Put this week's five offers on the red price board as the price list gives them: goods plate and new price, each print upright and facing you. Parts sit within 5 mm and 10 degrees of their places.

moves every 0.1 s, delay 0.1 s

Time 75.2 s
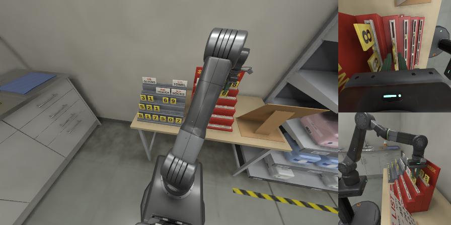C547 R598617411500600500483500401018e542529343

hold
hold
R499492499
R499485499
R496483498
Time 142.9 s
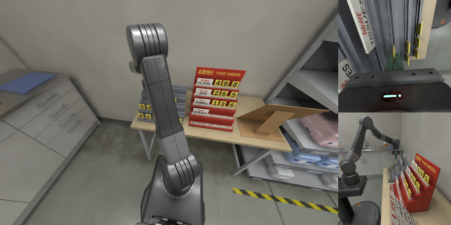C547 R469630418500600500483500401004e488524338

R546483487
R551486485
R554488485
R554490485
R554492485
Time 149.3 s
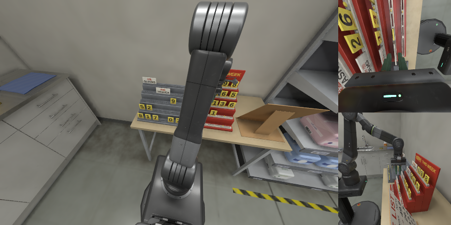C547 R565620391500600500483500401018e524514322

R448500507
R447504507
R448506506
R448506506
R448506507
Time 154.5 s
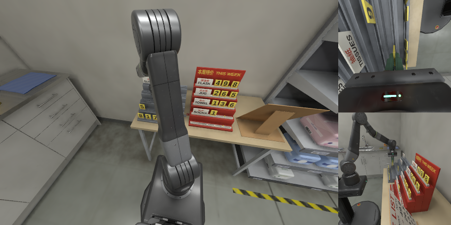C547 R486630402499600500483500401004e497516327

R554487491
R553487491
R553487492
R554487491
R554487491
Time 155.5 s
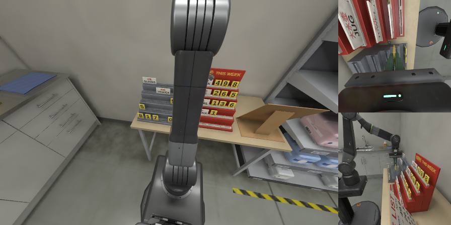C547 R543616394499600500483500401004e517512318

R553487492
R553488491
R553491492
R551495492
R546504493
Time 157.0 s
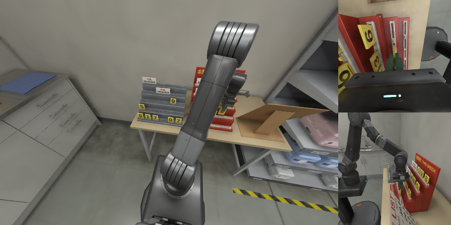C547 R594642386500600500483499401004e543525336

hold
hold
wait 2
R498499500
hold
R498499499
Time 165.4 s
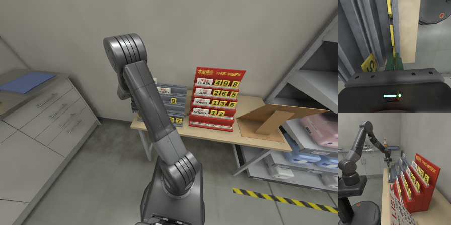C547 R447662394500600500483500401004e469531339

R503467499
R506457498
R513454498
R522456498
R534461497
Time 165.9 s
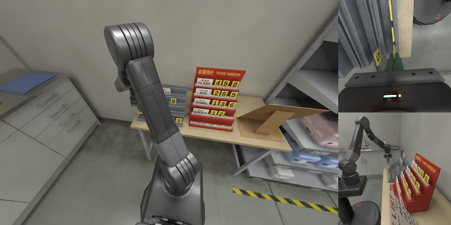C547 R451642394500600500483500401004e480521329

R543466496
R549474496
R553481496
R555487496
R556490496
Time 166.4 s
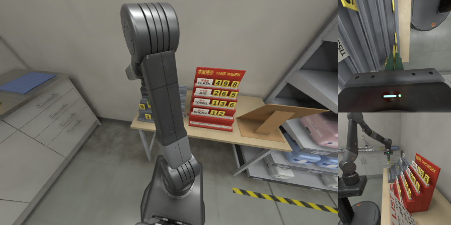C547 R475628392499600500483500401004e495513320

R556492496
R557493496
R557494496
R557494495
R556494496
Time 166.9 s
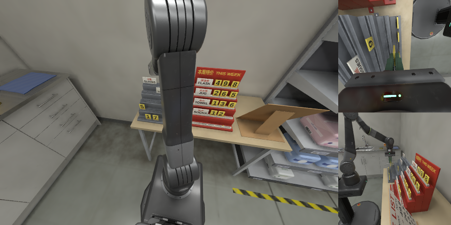C547 R505624390499600499483499401004e506511315

R556494496
R557494496
R557494496
R556494496
R556494497
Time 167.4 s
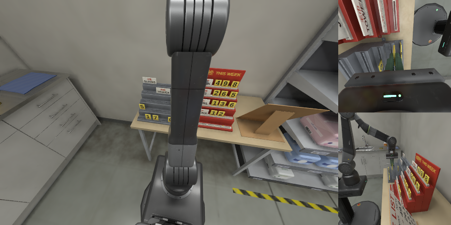C547 R535621388499600500483500401004e515511315

R557494496
R557494496
R556494497
R556495497
R557496496
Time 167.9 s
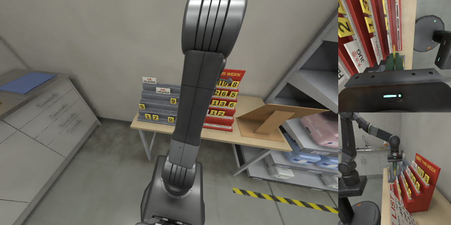C547 R565617386499600500483500401004e525513319

R556497495
R555501496
R554506496
R550514497
R543523497
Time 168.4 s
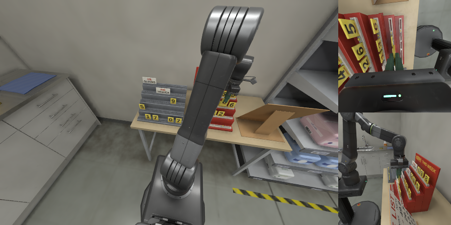C547 R595619384499600499483499401004e539519327

R533532497
R524537497
R514538498
R506534499
R501526499
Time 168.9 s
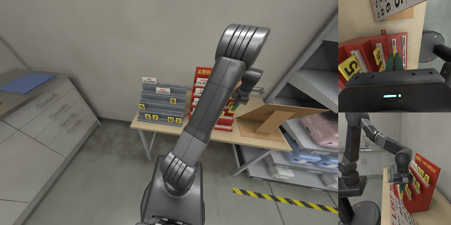C547 R610637383500600499483499401004e551527335

R499517499
R499507500
R499502499
hold
R499499499
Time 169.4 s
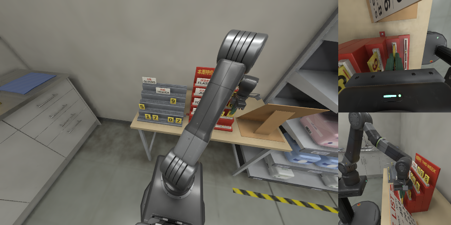C547 R610644383500600500483500401004e552529337

hold
hold
R498499500
R497499500
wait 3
R499500499
R499501499
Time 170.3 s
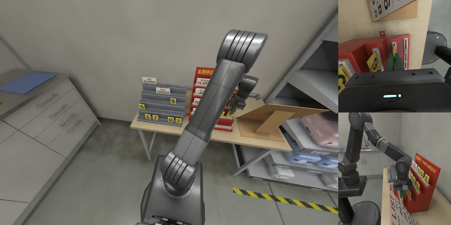C547 R609644384500600500483500401004e552529337

R499503499
R499504499
R499505499
R499505499
R499505499
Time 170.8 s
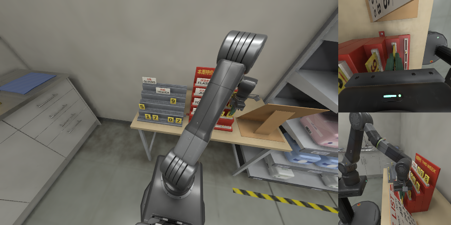C547 R610646384500600500483500401004e553530338

R499503499
R499502499500500500514
R499501499
hold
hold
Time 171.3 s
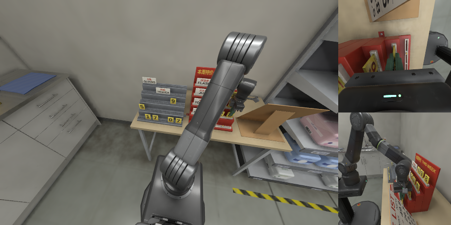C547 R610648383500600500483500401012e553531339

hold
hold
R499491500
R499481500
R497468500
R495458500
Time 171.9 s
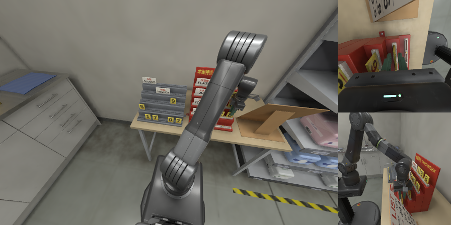C547 R609643384500600500483500401018e551528336

R488453503
R480454506
R470461511
R462468513
R455478516
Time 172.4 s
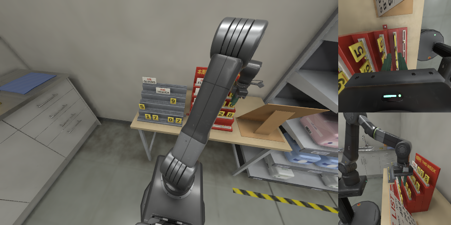C547 R599620388500600500483500401018e539520329

R451485517
R448491518
R448494518
R448496519
R448497519
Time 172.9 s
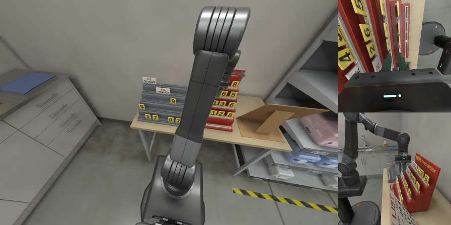C547 R573614397500600499483499401018e526516327

R448496518
R448495518
R448496518
R448497519
R449497519
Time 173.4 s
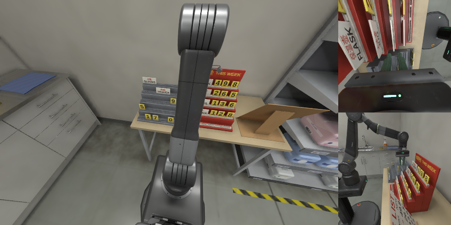C547 R545612408500600499483499401018e516516329

R449497518
R448497518
R448498518
R449500518
R449501518
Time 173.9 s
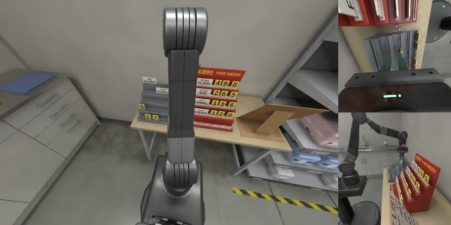C547 R517611418500600499483499401018e507518334

R450504518
R453506517
R461510514
R470512510
R483513505
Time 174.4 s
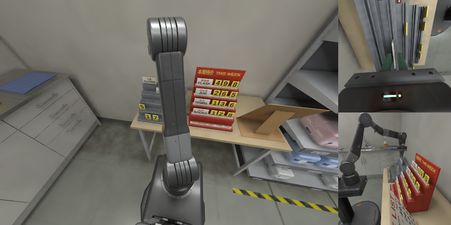C547 R493615427500600499483499401018e497524342

R493512502
R498507500
R500502499
hold
hold
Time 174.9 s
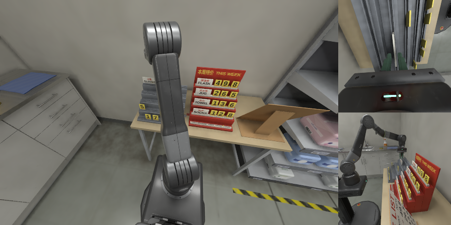C547 R489620429500600499483500401018e496525343

hold
hold
R502499499
R502499498
R502499498
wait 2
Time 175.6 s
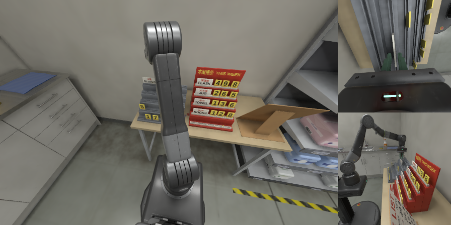C547 R490620428500600500483500401018e496525343

hold
R500508499
R500517499
R500520499
R500517499501500500482
R500511499
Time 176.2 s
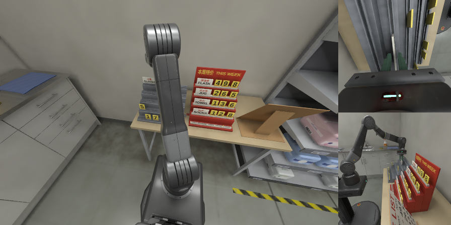C547 R490627429500600500483500401018e495527346

R501505498
hold
R501499499
hold
hold
hold
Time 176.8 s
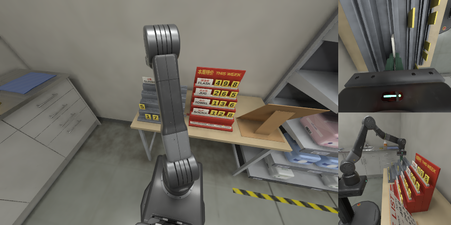C547 R490629428500600500483500401004e495527346

hold
R501491499
R501483499
R503477497
R506476494
R515480488
R526488481
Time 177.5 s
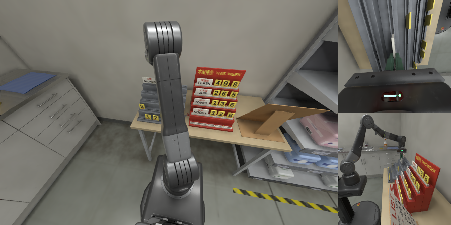C547 R492619427500600500483500401004e498523341

R536496474
R541502469
R543506468
R544508468
R544510468
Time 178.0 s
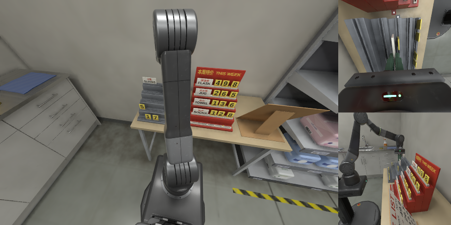C547 R512620413500600500483500401004e507516330

R543511467
R542511468
R542513468
R541516469
R540520470
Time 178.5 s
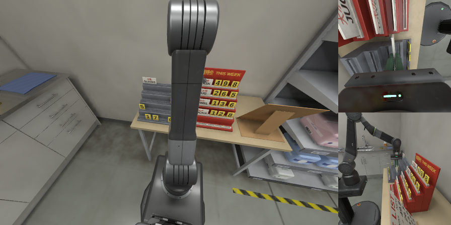C547 R535627396499600500483500401004e515513323

R538524472
R536529474
R530535478
R523538482
R514536488
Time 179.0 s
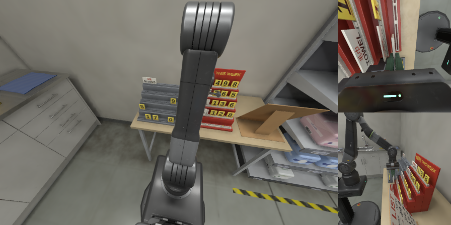C547 R553643383499600500483500401004e523516329

R507532494
R502524497
R501516499
R500507499
hold
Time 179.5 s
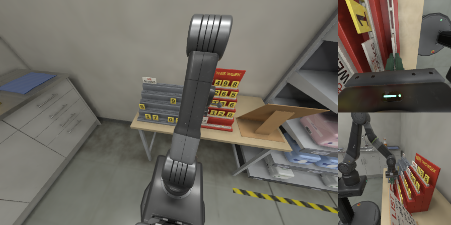C547 R556656380500600500483500401004e527521337

hold
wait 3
R499500499
R499500500
hold
hold
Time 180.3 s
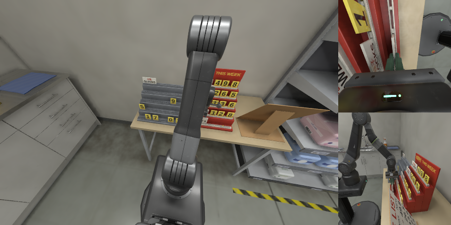C547 R556657380500600500483500401004e527521337

R499499499
hold
R499500499
R500502498
R500504498
R500505499
R500505499
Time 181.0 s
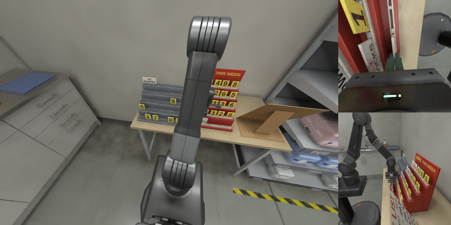C547 R556658380500600500483500401004e527522339

R500505499
R499505499
R499504499
R500503499
R500502499500500500514
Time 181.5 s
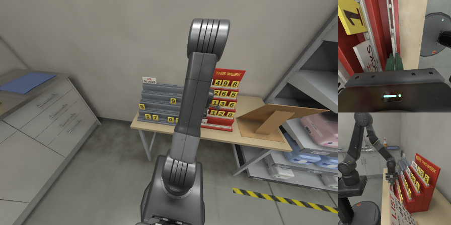C547 R556661380500600500483500401004e528523341

hold
hold
hold
hold
hold
R500491499
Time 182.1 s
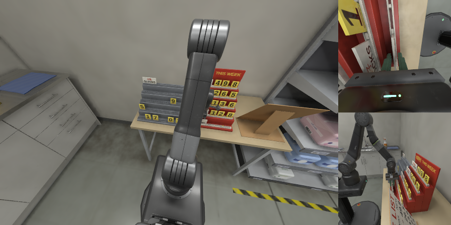C547 R556661380500600500483500401018e528523341

R499482499
R498468499
R495458500
R489455501
R482458502
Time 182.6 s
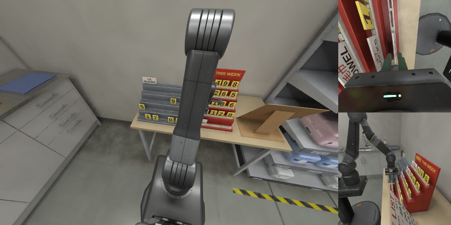C547 R554644380500600500483500401018e523516327

R473464503
R464471503
R456479505
R450486506
R447493506
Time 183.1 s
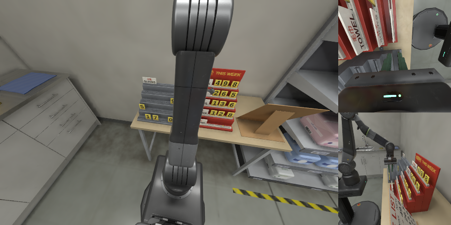C547 R534630383500600500483500401018e513511316

R446499506
R445504506
R445507506
R446509506
R446509507
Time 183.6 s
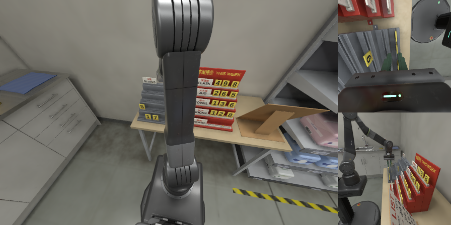C547 R504632386501600500483500401018e504512317

R445509507
R445509507
R446511506
R448513506
R452519506
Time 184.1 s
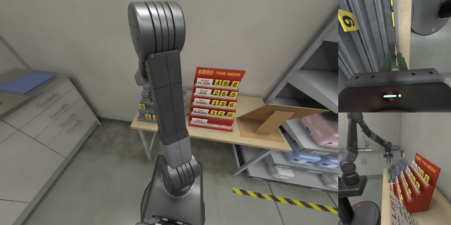C547 R475637390501600500483500401018e492516324

R458525505
R470529504
R482529502
R492524501
R497517500
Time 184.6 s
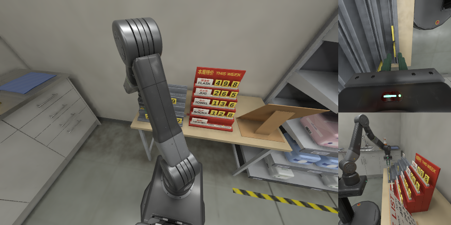C547 R461651392500600500483500401018e480523333

R500508500
hold
R501499499
hold
hold
hold
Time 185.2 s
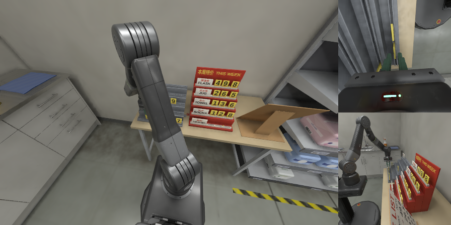C547 R461653392500600500483500401018e479524334

R502499499
hold
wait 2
R502508499
R502516499
R501520499
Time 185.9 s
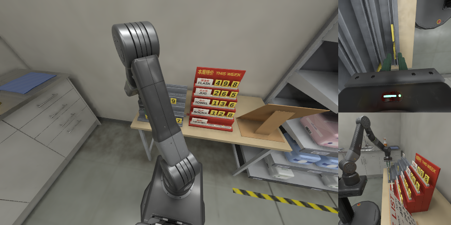C547 R461656392500600500483500401018e478526337

R501518499500500500482
R501511499
R501504499
hold
R501500499
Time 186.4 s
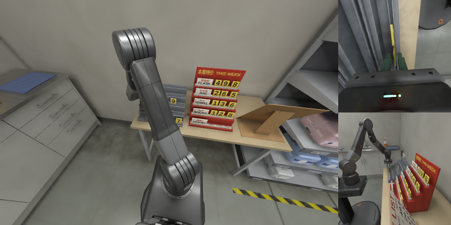C547 R461662392500600500483500401007e476528340

hold
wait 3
R501492499
R501482499
R502469499
R504460499
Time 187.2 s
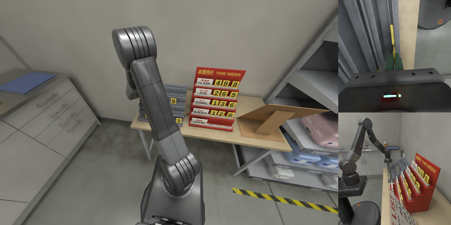C547 R461657392500600500483500401004e479525335

R511457498
R519460497
R530470495
R539479494
R546485493
